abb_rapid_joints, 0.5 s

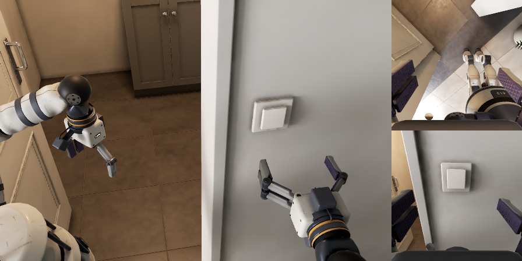R joints 139 70 110 93 -56 -48 -10, 460 -247 1309, 71 70 0, 70 -71 0, 120. L joints 170 39 67 86 -45 -111 46, 340 220 1128, 0 0 -100, 0 -100 0, 120. Torso joints 402. Camera -78 -406 1874, 60 44 -67, 58 -81 -1
T_ROB_R: MoveAbsJ [138.7,69.9,109.8,93.2,-56.1,-47.8,-10.4], vmax, fine, tool0;
T_ROB_R: g_MoveTo 119.8;
T_ROB_L: MoveAbsJ [169.6,38.8,66.7,86.3,-44.6,-111.2,46.3], vmax, fine, tool0;
T_ROB_L: g_MoveTo 120.0;
Set_torso [402.1];

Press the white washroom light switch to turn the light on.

Stop;
